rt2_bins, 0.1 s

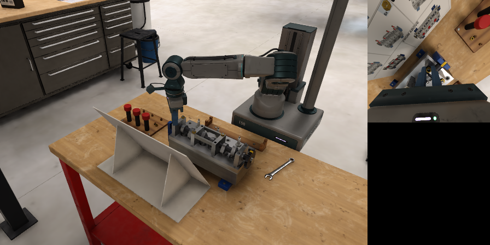R 539 -180 169, 0 0 -100, -64 -77 0, 12. Base. Camera 1190 403 783, -63 -52 -58, -64 77 0

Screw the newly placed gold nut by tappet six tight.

0 128 128 128 128 128 120 202 128 128 128
